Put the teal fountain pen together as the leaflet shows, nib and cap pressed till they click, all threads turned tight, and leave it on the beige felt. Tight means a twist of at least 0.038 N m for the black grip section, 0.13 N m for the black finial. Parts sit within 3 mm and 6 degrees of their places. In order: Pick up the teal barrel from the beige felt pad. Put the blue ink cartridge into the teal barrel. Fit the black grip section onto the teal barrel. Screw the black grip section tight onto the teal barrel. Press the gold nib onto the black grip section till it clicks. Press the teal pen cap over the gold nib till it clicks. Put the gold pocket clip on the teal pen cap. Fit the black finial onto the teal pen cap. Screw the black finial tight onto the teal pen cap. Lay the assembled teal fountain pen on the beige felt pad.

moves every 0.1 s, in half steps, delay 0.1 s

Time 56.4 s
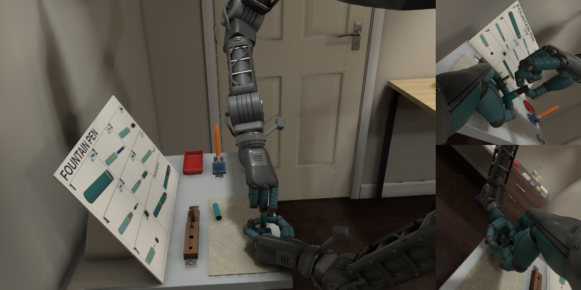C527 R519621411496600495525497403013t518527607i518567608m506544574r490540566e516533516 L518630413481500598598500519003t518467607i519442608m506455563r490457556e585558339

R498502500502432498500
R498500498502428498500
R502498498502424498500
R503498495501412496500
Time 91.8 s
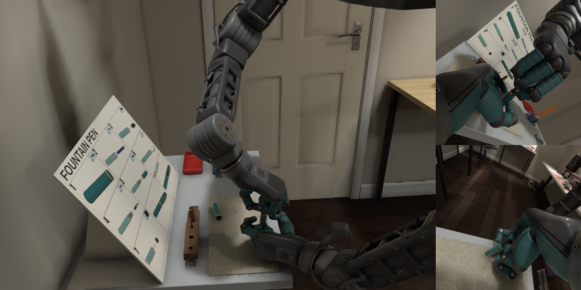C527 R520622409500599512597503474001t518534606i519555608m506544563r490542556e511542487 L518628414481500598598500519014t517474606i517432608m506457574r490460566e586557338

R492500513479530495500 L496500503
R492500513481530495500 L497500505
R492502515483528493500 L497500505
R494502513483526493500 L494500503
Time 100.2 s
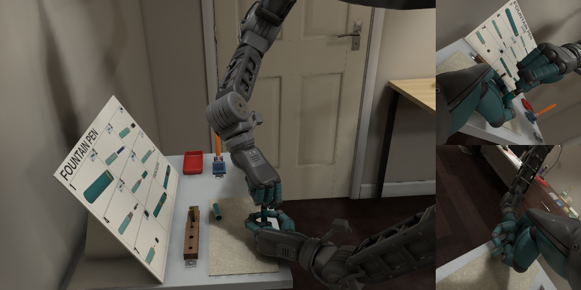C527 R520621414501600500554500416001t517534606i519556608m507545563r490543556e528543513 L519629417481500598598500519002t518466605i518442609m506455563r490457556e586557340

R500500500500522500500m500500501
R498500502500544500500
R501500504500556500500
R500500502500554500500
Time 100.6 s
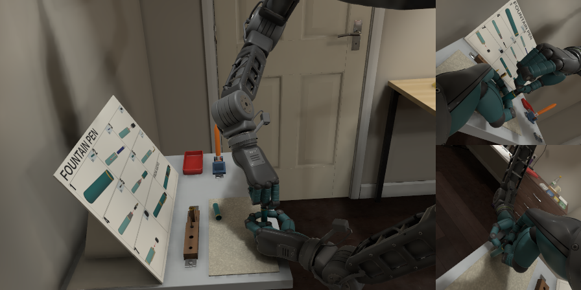C527 R520621414501600500536500407001t517534606i519556608m507545563r490543556e532543515 L519629417481500598598500519002t518466605i518442609m506455563r490457556e586557340

R500500500500534500500t502505498i501494497 Lt500493497i502511493
Rt502506497i501493496m500500499
Rt502505498i501494497
Rt502503499i501496498
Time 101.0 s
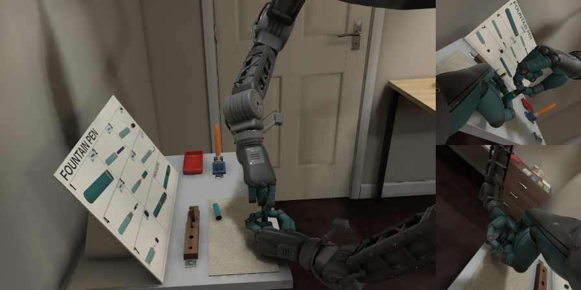C527 R520621414502600500516500401001t517534606i519556608m507545563r490543556e538544518 L519629417481500598598500519002t518466605i518442608m506455563r490457556e586557340

Lt500494498i502510494
Rm500500501r500500501 Lt500495498i502509494
Rm500500502 Li502508495
Ri500497499r500499502 Lt500496498
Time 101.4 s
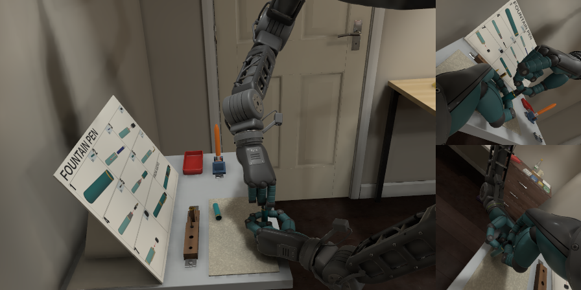C527 R520621414501600500516500401001t517534607i519556608m507545563r490543556e538544518 L519629417481500598598500519002t518466606i518442608m506455563r490457556e586557340

Rt501502499i500498499
Rt500501500i500499500m500500499r500500499 Lt500496499i501507496
Rt500499500i500501500
Rt500496500i500503500
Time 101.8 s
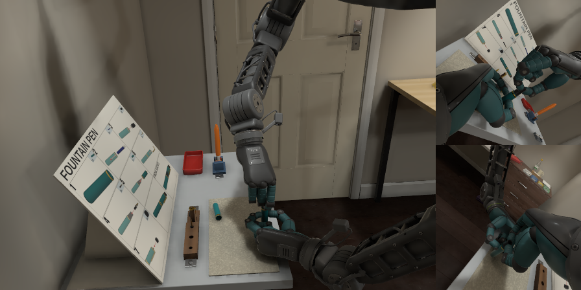C527 R520621414501600500516500401002t517534607i519556608m507545564r490542557e538544519 L519629417481500598598500519003t518466606i519442608m506455563r490457556e586557340

Rt500494501i500505500 Lt500496498
Rt500492501i499510499m500499505r500499504
Rt501497500i499508500m500500506r500498506
Ri499504500m500500506r500498506
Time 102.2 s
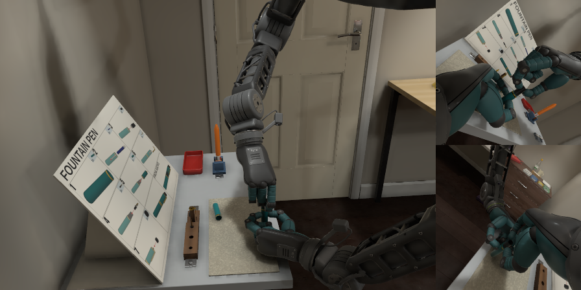C527 R520621414501600500516500401013t517526607i518564607m507544566r490542559e538544519 L519629417481500598598500519003t518467606i519442608m506455563r490457556e586557340

Rm500500506r500499505
Rr500500504
hold
Rm500500501
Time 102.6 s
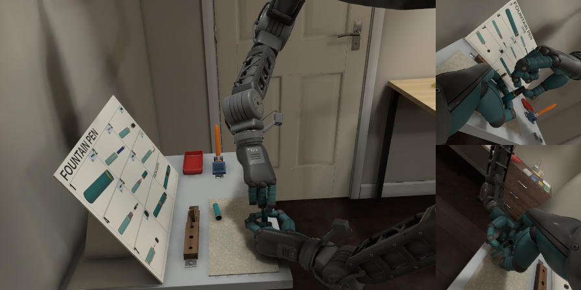C527 R520621414501600500516500401013t518527607i517566608m507544573r490540565e538544519 L519629417481500598598500519003t518467606i519442608m506455563r490457556e586557340

hold
R498496500500502500500m500500501
R494478501501506504500t500503499i501497499m499500500r500500499 L500502502
R488460502503512508500t500501500i500499500m500500501r500500501 L500504502
R474472504508526515500t500503499i500498499m500500499r500500499
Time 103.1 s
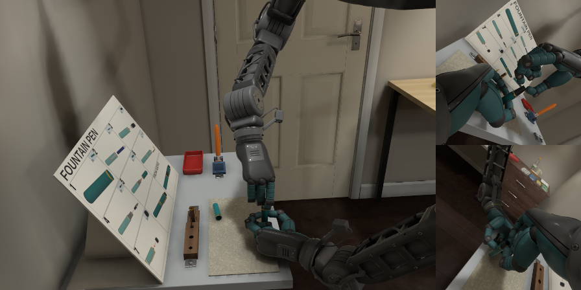C527 R519619414500600500514500401012t518528607i518566608m506544574r490540566e539544519 L519629417481500598598500519003t518467606i519442608m506455563r490457556e586557341

R458494505512538522500t499500500i499500500m500500501r500500501
R452508504513544528500
R450510506513546528500t500499500m500500501
R450512506513546528500
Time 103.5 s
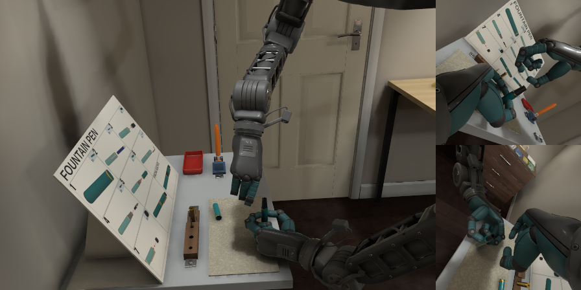C527 R510617416485598511486509401010t517529606i518565607m506544575r490540566e546546518 L519629417481500598598500519003t518467606i519442608m506455563r490457556e586558341

R450514506513546530500
R450516504513546530500e548532446
R450516504513546530500e539532437
R446514505515546530500
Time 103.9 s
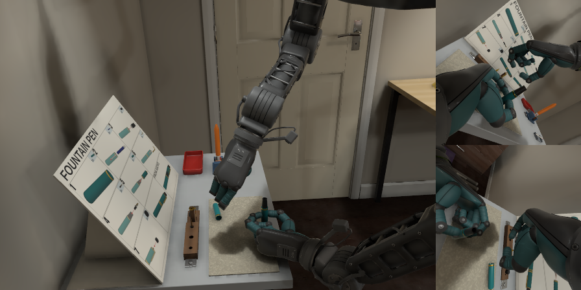C527 R499619418472592526452511413011t518529606i518565607m506544575r490540566e557553510 L519629417481500598598500519003t518467606i519442608m506455563r490457556e586558341

R448516502515546528500
R448518502513546528500
R448518502513544528500
R453524497512538524500
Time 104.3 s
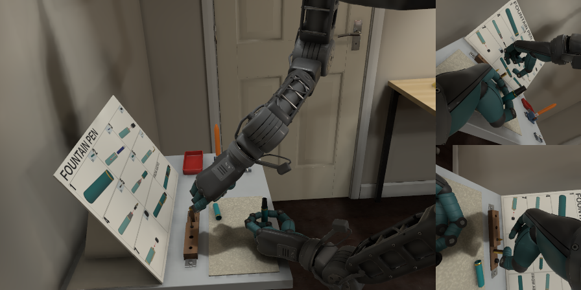C527 R488622419467584543428507431011t518529606i518565607m506544575r490540566e562558494 L519629417481500598598500519003t518467606i519442608m506455563r490457556e586558341

R460532492509528519500
R472538488
R484538488503504504500
R493524493 L500502500
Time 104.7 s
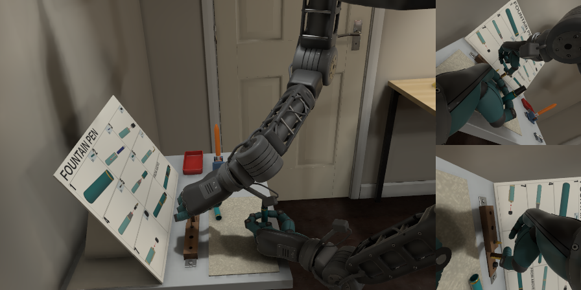C527 R480629418467577555414500448011t518529606i518565607m506544575r490540566e560561480 L519629417481500598598500519003t518467606i519442608m506455563r490457556e586558341

hold
hold
hold
R497512505t500501500i500499500
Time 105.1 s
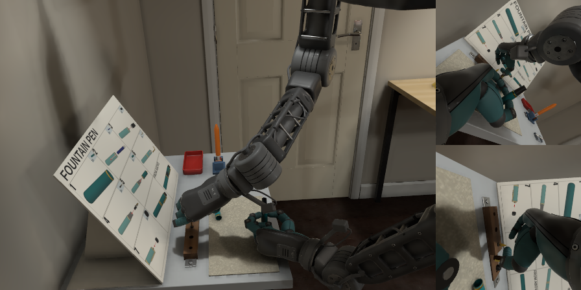C527 R479631418467576555414500448011t518529606i518565607m506544575r490540566e558561478 L519629417481500598598500519003t518467606i519442608m506455563r490457556e586558341

R491524509t500503499i500497499m500500498r500500498
R490528512t500501500i500499500m500500499r500500499
R491524509t500503499i500498499m500500499r500500498 Lt500496498i501506497
R495516507t500500501i500500501m500500501r500500501
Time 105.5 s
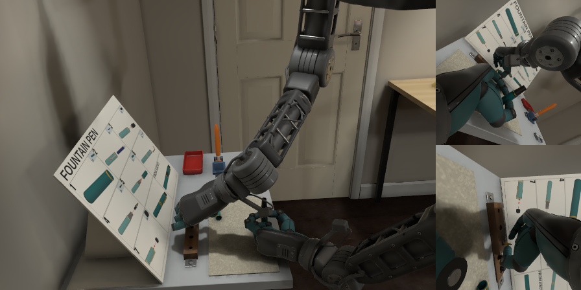C527 R477635420467576555414500448008t518530606i518563607m506544573r490540565e557561478 L519629417481500598598500519003t518467606i519442608m506455563r490457556e586558341

Rt500502499i500497499m500500499r500500499
Rt500501501i500499501m500500501r500500501
Rt500501500i500498500m499500500
Rt500503501i500496501m500500501
Rt500504500i501495500
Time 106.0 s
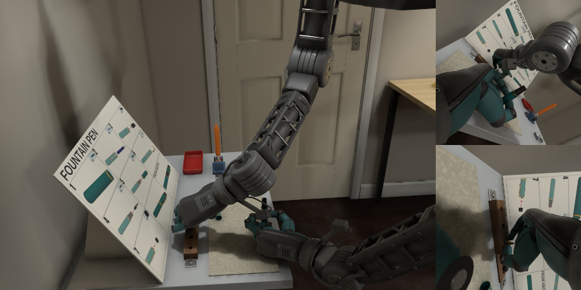C527 R477636420467576555414500448005t518532606i518562608m506543573r490540565e557561478 L519629417481500598598500519003t519467606i519442608m506455563r490457556e586558341

Ri501495500
Rt500503500i501495500
Ri500495500
Rt500502500i500495500
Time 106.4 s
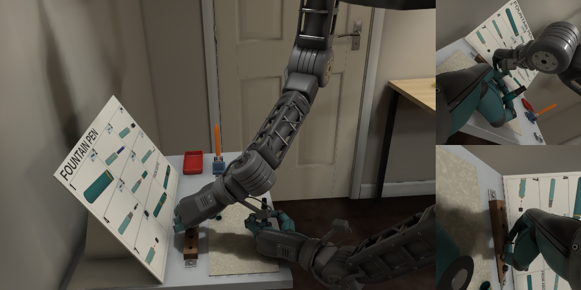C527 R477636420467576555414500448000t518537606i519555608m506543574r490540566e557561478 L519629417481500598598500519003t519467606i519442608m506455563r490457556e586558341

Rt500499500i500499500
Rt500500498i500498498
Rt500502497i501496497m500500497r500500497
Rt500503498
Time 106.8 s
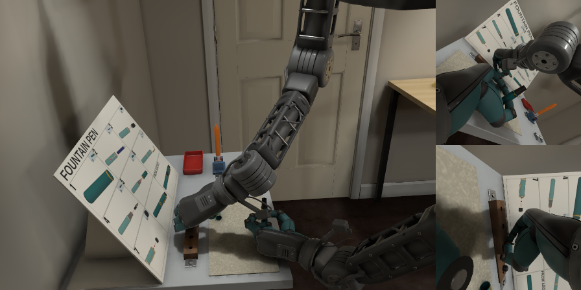C527 R477636420467576555414500448000t518536606i519554608m507543574r490540566e557561478 L519629417481500598598500519003t519467606i519442608m506455563r490457556e586558341

Rm500500497r500500497
R502500500m500500497r500500497
Rm500500497
Rm500500497r500500497
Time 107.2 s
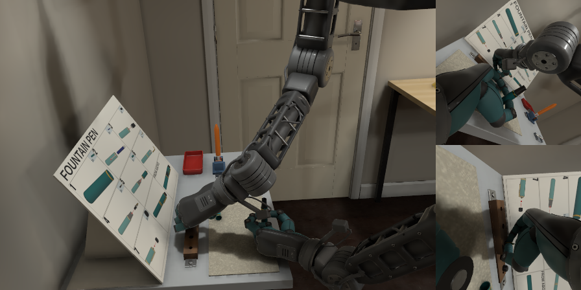C527 R477636420467576555414500448000t518536606i519554608m507544570r490541562e557561478 L519629417481500598598500519003t519467606i519442608m506455563r490457556e586558341

Rm500500497r500501497
hold
Rm500501498
hold
R502498500
R502490500
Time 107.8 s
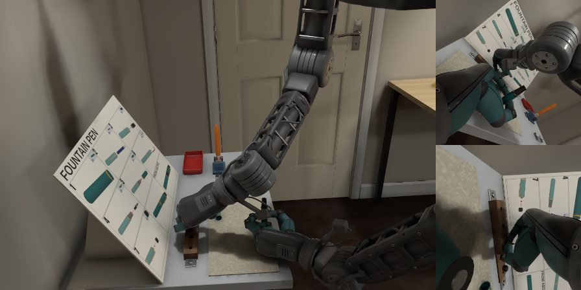C527 R477636420467576555414500448000t518536606i519554608m507544565r490542558e557561478 L519629417481500598598500519003t519467606i519442608m506455563r490457556e586558341

R502478500
R506466501500498500500
R514456500500496500500
R530436499500490500500e521496541
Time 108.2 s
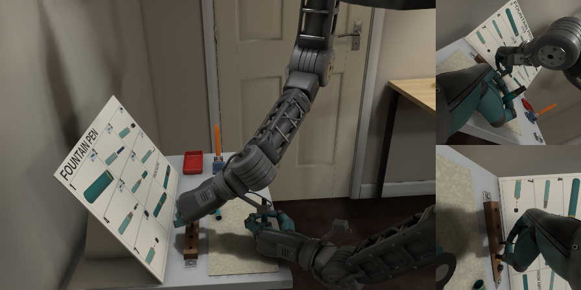C527 R477632420466576555415500448000t517536606i519553608m507545565r490542558e558561479 L519629417481500598598500519003t519467606i519442608m506455563r490457556e586558341

R544416495500484500500e527494554
R558412497500480500500e534490559
R568420495500476500500e536488559
R584444495500470500500e536482563
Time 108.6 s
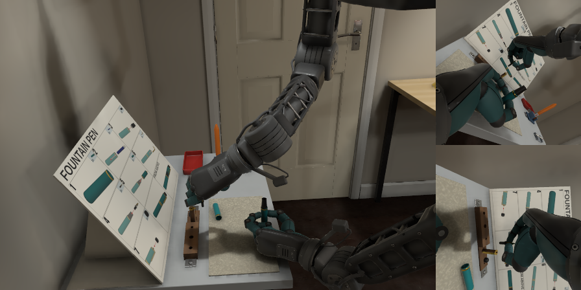C527 R484619419462577552419500441000t517536606i519553608m507545565r490542558e564560489 L519629417481500598598500519003t519467606i519442608m506455563r490457556e586558341

R598470494502466500500e536478563
R606490493502464500500e532476562
R602502492500464500500
R584512495500468500500
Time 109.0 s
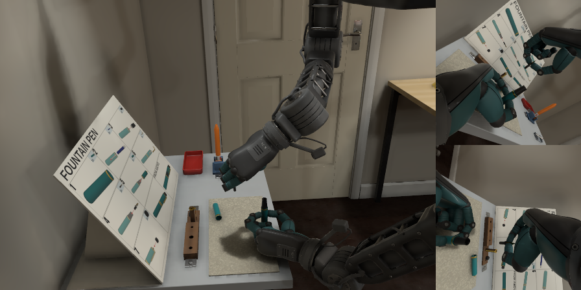C527 R505608417450577540437500422000t517536606i519553608m507545565r490542558e571555503 L519629417481500598598500519003t519467606i519442608m506455563r490457556e586558341

R564516496500476500500
R534512497500488500500
R512506498 Lt499495497i500505498
hold
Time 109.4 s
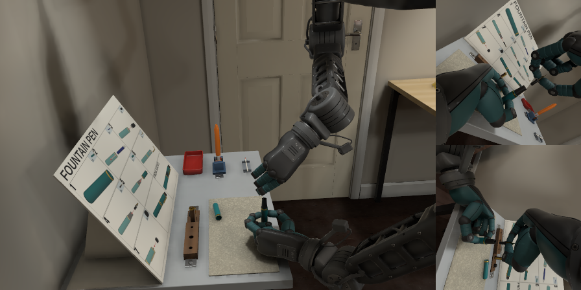C527 R518611416444577531451500413000t517536606i519553608m507545565r490542558e574552509 L519629417481500598598500519003t519467606i519442608m506455563r490457556e586558341

hold
R498508500497500505500
R498514498493500507500
R500512500495500505500
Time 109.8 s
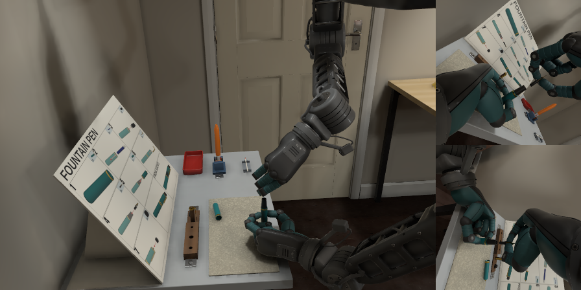C527 R518611416443576530452499412000t517536606i519553608m507545565r490542558e574552509 L519629417481500598598500519003t518466606i518442608m506455563r490457556e586558341

R500504500496500503500
hold
hold
R498500500
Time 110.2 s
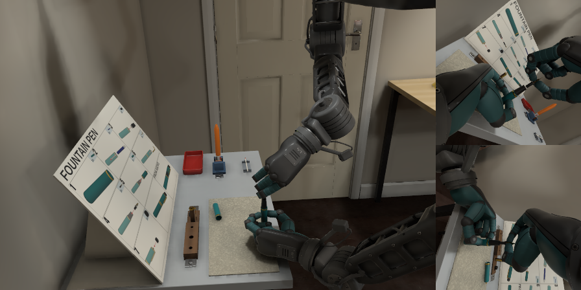C527 R518613416441576528452495413000t517536606i519553608m507545565r490542558e575552510 L519629417481500598598500519003t518466606i518442608m506455563r490457556e586558341

hold
R498498500
hold
hold
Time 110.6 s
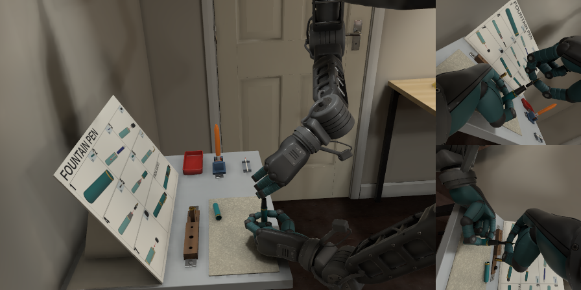C527 R518613416441576528452495413000t517536606i519553608m507545565r490542558e574552510 L519629417481500598598500519003t518466606i518442608m506455563r490457556e586558341

hold
R500502500t501507498i501492495r500501500
R500504500t502512494i503487491
R500508500t502515492i503485489m500500499r500501499
R500510498
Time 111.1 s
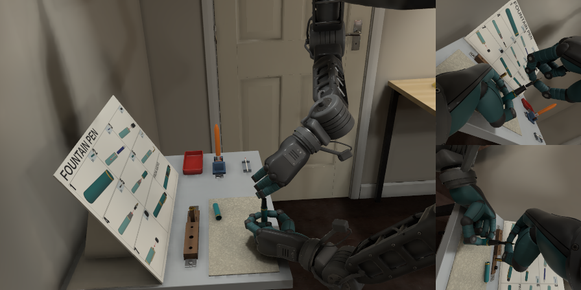C527 R518613416441576528452495413000t517537606i519553608m507545565r490542558e574552510 L519629417481500598598500519003t518466606i518442609m506455563r490457556e586558341

R500512498m500500498r500500498
R502514500i503484489
R502514502t503515492
R502514502
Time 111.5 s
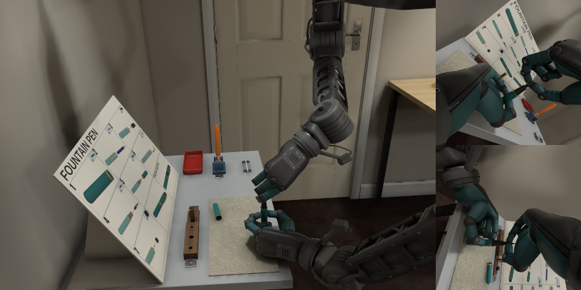C527 R517615416441575528452495413000t517537606i519553608m507545564r490543556e574552509 L519629417481500598598500519003t518466606i518442609m506455563r490457556e586558341

R500514500
R503518504
R505522505
R507524505
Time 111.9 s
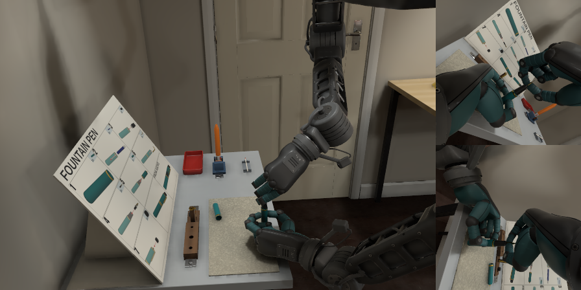C527 R517617415440575528452494413000t516537606i519551607m507545563r490543556e574552508 L519629417481500598598500519003t518466606i518442608m506455563r490457556e586557341

Rt503515491i503486492r500501500
hold
R507518507
R505512507
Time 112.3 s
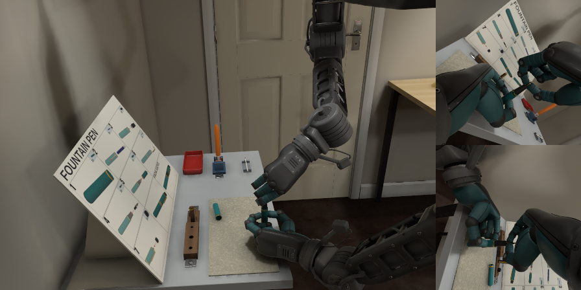C527 R517617415440575527452493413000t516537605i519551606m507545563r490543556e574552508 L519629416481500598598500519003t518466606i518442608m506455563r490457556e586557341

R505508507
R505502505
R503502504
Lt499496498i501506497
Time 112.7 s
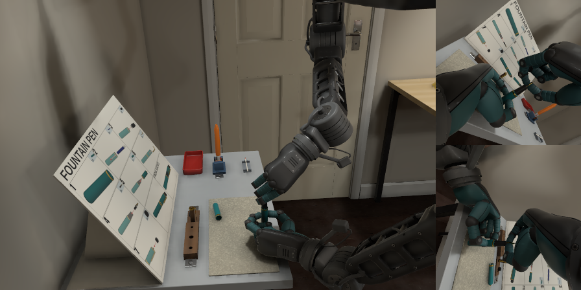C527 R517617415441576528452494413000t516537606i519551607m507544563r490543556e574552508 L519629417481500598598500519003t518466606i518442608m506455563r490457556e586558341

hold
hold
R502500502t503514491i503488492m500501500
R502498502t502510495i502492495
Rt501503498i501497498m499500500
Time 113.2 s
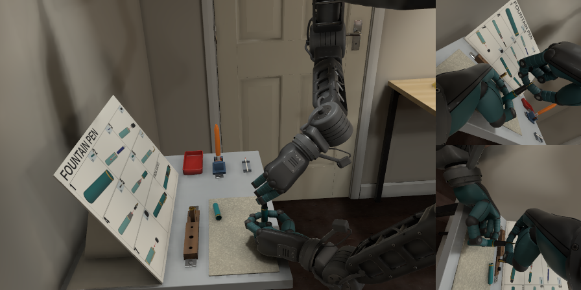C527 R517617415441576528452494413000t516537606i519551607m507545563r490543556e574552508 L519629417481500598598500519003t518466606i518442609m506455563r490457556e586558341

Rt500499500i500501500m500499500
Rt500497500i500503500
Rt499495500i499504500
Rt500489501i498513499m500499505r500498504
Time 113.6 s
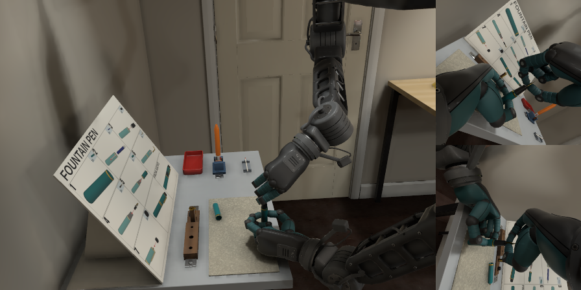C527 R518617416441575528452495413000t516536607i519553608m507544563r490543556e575552509 L519629417481500598598500519003t518466606i518442609m506455563r490457556e586558341

Rt501494500i499511500m500499506r500497506
Rt501498499i499507500m500501507r500497507
Rt501502499m500500506r500499506
Rm500500505
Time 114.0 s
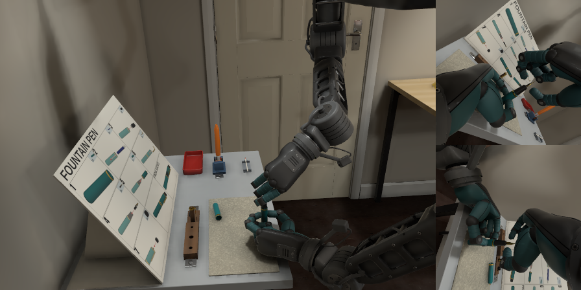C527 R518617416441576528452495413011t517528607i518565607m507544569r490540562e575552509 L519629417481500598598500519003t518466606i518442609m506455563r490457556e586558341

Rr500500502
Rr500500501
hold
R502496500t500497500i500503500
R506476501497504496500
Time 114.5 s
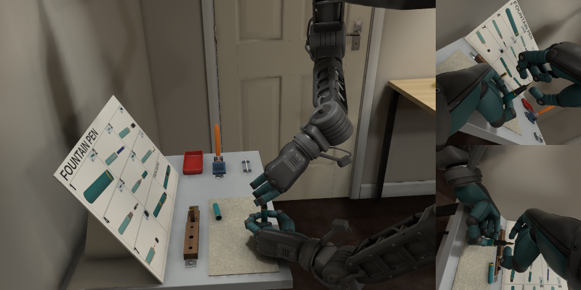C527 R518617416441576528452495413010t517530606i518565607m507543574r490540566e575552509 L519629417481500598598500519003t518466606i518442609m506455563r490457556e586558341

R505460505493512493500
R482470525484526486500e503492516
R453492546475536482500
R436504557472542478500
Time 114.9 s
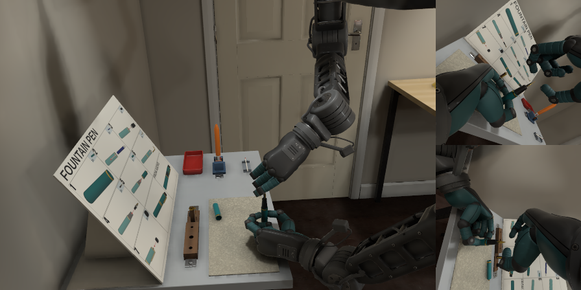C527 R518611418448580529443493418014t517527606i518568607m507544574r490540566e576551510 L519629417481500598598500519003t518466606i518442609m506455563r490457556e586558341

R437506559470544476500
R440508556470544476500
R440514558472542478500
R444526554474540478500
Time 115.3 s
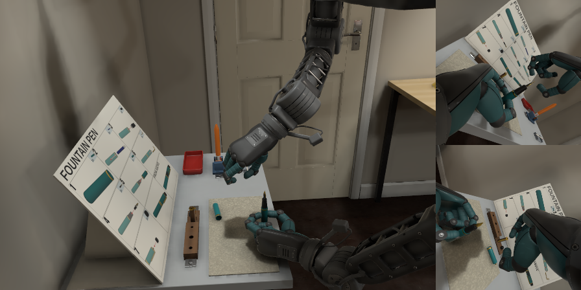C527 R507613428468592524422489438014t517527606i518568607m507544574r490540566e574549515 L519629417481500598598500519003t518466606i518442609m506455563r490457556e586558341

R451538548474538480500
R460548539477534481500
R467556534479530485500e487504496
R472558529482526487500e487506492
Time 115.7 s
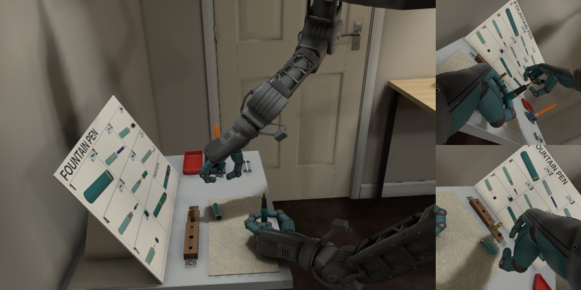C527 R496619438488599512407493465014t517527606i518568607m507544574r490540566e572549516 L519629417481500598598500519003t518466606i518442609m506455563r490457556e586558341

R476556526484524486500
R486536516491516491500
R495514507
hold
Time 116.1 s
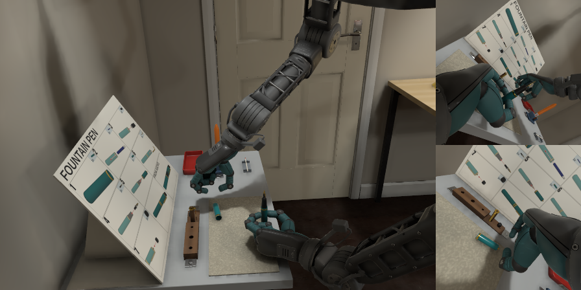C527 R491631444500600500401500484014t517527606i518568607m507544574r490540566e570550514 L519629417481500598598500519003t518466606i518442609m506455563r490457556e586558341

hold
R504518485 Li501507496
R508538472
R508544474
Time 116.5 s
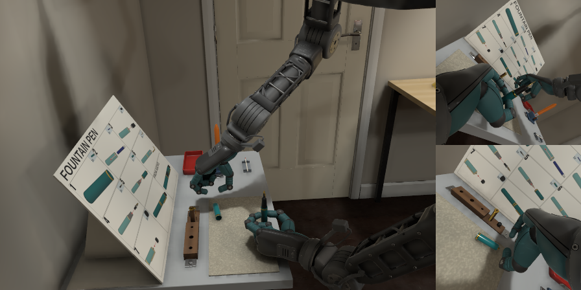C527 R491633443500600500401500484014t517527606i518568607m507544574r490540566e570551512 L519629417481500598598500519003t518466606i518442608m506455563r490457556e586558341

R504538487
R502530498
R502524498
hold
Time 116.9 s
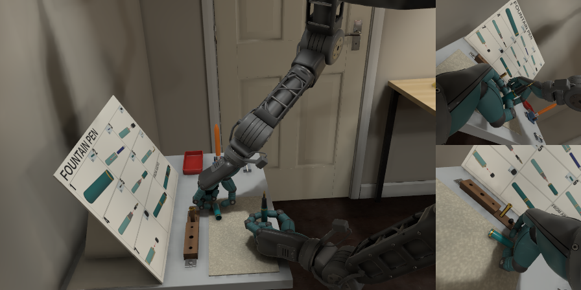C527 R492640440500600501401500484014t517527606i518568607m507544574r490540566e570554507 L519629417481500598598500519003t518466606i518442608m506455563r490457556e586558341

R500506500
Rt500504501i500496501
hold
hold
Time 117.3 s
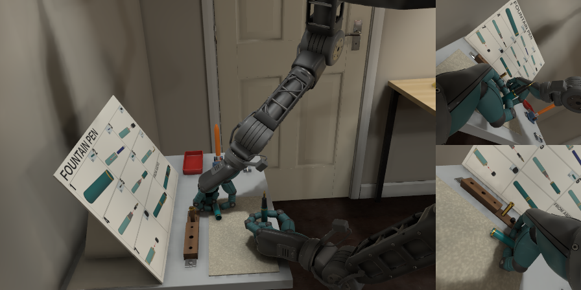C527 R492642439500600500401500484012t517528606i518565607m507544574r490540566e570554506 L519629417481500598598500519003t518466606i518442608m506455563r490457556e586557341

Rt500503500i500496501
Ri501496501
Rt500498501i500496501
Ri500496501
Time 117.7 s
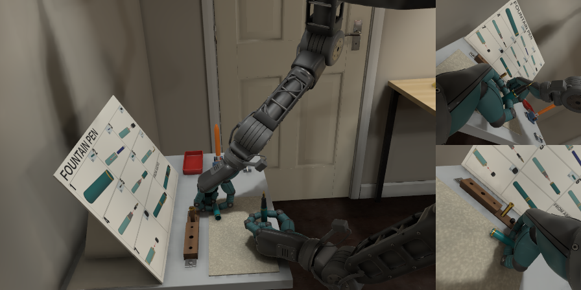C527 R492642439499600500401499484006t517531606i518561607m507544574r490540566e570554506 L519629417481500598598500519003t518466606i518442608m506455563r490457556e586558341

R506506501500500498500t500497500i500496500
Ri501496500 Lt498497498
Ri501496500
Ri500496501
